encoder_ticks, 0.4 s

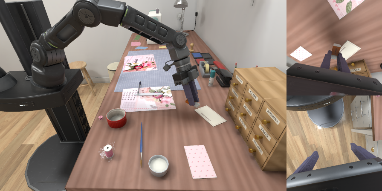R joints -51 21 -7 95 -12 78 48, 387 55 1055, 0 0 -100, 0 100 0, 110. L joints 64 33 -35 72 51 49 -72, 168 840 847, 31 30 -90, -71 71 -1, 21. Torso joints 510. Camera 752 678 1277, -83 -8 -56, -5 100 -6
1471,2289,1966,3133,1912,2934,2590,110,2781,2427,1645,2870,2626,2601,1233,21,510

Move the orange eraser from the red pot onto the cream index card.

1471,2290,1966,3133,1912,2935,2590,110,2814,2588,1594,2630,2624,2609,1523,0,510
